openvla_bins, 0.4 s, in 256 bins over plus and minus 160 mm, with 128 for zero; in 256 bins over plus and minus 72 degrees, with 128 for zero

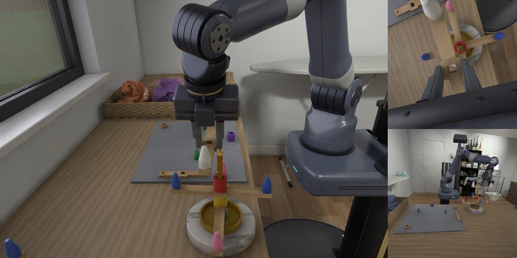R 31 25 534, 8 75 66, 99 1 -14, 31. Camera 524, -5 -90 -44

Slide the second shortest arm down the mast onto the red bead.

145 130 146 128 128 128 46
